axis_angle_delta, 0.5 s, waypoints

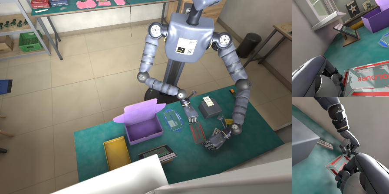R 503 161 802, 25 28 -93, 71 59 37, 0, tips 21 44 80, 17 48 125, 6 44 74, -10 41 66, -22 39 60. L 656 238 791, 14 -36 -92, -69 63 -35, 0, tips 22 -44 81, 17 -47 124, 6 -44 74, -10 -40 66, -22 -39 60. Base. Camera 1010 -158 1784, -54 -5 -84, -18 98 6

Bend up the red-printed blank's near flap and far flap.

right position: 0.6 0.1 -1.2; rotation: -0.96 0.17 0.22 2.4; thumb: 0.0 0.0 0.0; index: 0.0 -0.1 0.0; middle: 0.0 0.0 0.0; ring: 0.0 0.0 0.0; little: 0.0 0.0 -0.1
left position: 0.0 0.1 -1.3; rotation: 0.64 0.77 -0.04 0.9; thumb: 0.0 0.0 0.0; index: -0.1 -0.6 0.2; middle: 0.0 0.0 0.0; ring: 0.0 0.0 0.0; little: 0.0 0.0 -0.1
base: 0.0 0.0 0.0
